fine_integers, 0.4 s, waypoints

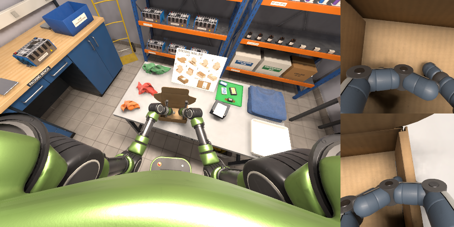R 528 -92 44, 47 -17 -87, -12 -98 13, 0, tips 0 0 138, 12 -22 96, -12 20 147. L 526 62 24, 39 6 -92, -3 -100 -7, 21, tips 0 40 147, 12 21 98, -12 -19 148. Base. Camera 87 6 873, 45 3 -89, 6 -100 0
52832,-9248,4402,28909,-1343,7409,0,0,10,13822,1152,-2218,9563,-1151,1970,14740,52600,6193,2408,-30127,614,-6114,2139,0,3988,14659,1152,2130,9810,-1151,-1853,14764,0,0,0

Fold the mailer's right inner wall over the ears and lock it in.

52665,-9719,2499,29005,-1378,7149,848,0,-2430,14598,1152,-2142,9757,-1151,2853,14744,52343,6371,1308,-30178,584,-5920,2219,0,4024,14700,1151,2138,9785,-1151,-2035,14880,0,0,2
